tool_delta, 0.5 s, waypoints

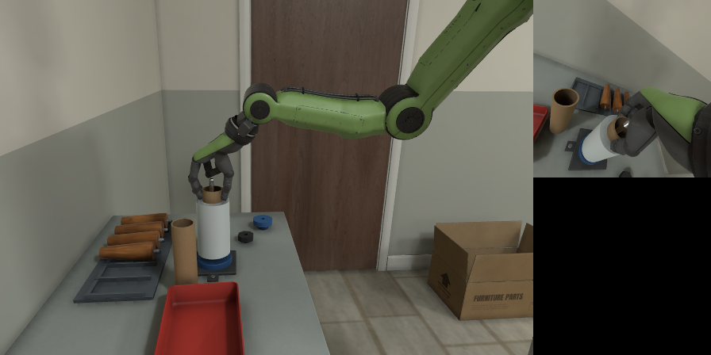R -116 276 748, 0 100 0, -96 0 29, 36, tips 15 19 124, 24 70 125, 6 70 125, -10 43 56. Camera 1251, 0 30 95, 100 -1 0

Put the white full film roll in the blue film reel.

R500499507500500499485t501533490i499484496m500483493r500499501
